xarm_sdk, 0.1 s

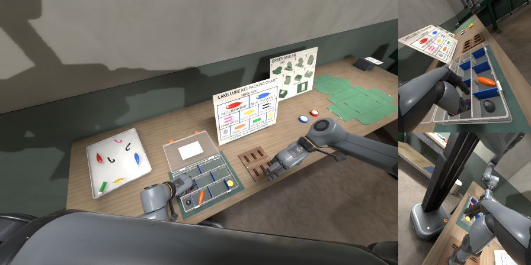R 377 -300 155, -6 5 -100, -50 86 7, 96, tips 17 -13 122, 29 105 124, 6 107 125, -13 40 66. L 290 77 39, 4 -7 -100, -78 62 -8, 4, tips 17 -31 124, 25 -61 125, 6 -44 75, -13 -40 67. Base. Head 6 54. Camera 123 7 729, 58 6 -81, 10 -99 0
right.set_servo_cartesian([376.6, -299.7, 154.6, 176.1, -1.5, -149.7])
right.set_gripper_position(850)
right.move_thumb(17.0, -13.1, 121.7)
right.move_index(28.9, 104.6, 124.0)
right.move_middle(5.6, 106.9, 124.8)
right.move_ring(-13.1, 40.1, 66.4)
left.set_servo_cartesian([289.7, 77.0, 39.2, -175.5, -1.6, -128.3])
left.set_gripper_position(38)
left.move_thumb(17.4, -31.4, 123.8)
left.move_index(24.7, -60.7, 125.2)
left.move_middle(5.6, -43.7, 75.0)
left.move_ring(-13.1, -40.2, 66.8)
base.move(0.0, 0.0, 0.0)
head.move(6.0, 54.2)

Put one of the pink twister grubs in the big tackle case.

right.set_servo_cartesian([376.4, -299.8, 154.7, 176.1, -1.4, -149.7])
right.move_thumb(17.3, -12.9, 121.6)
right.move_index(29.5, 106.1, 122.9)
right.move_middle(5.6, 107.1, 124.8)
right.move_ring(-13.1, 40.2, 66.4)
left.set_servo_cartesian([292.8, 83.7, 72.4, -175.5, -1.6, -126.3])
left.set_gripper_position(69)
left.move_thumb(17.5, -29.7, 123.7)
left.move_index(24.7, -62.7, 125.2)
left.move_middle(5.6, -43.9, 75.2)
left.move_ring(-13.2, -40.4, 67.1)
base.move(0.1, 0.0, 0.0)
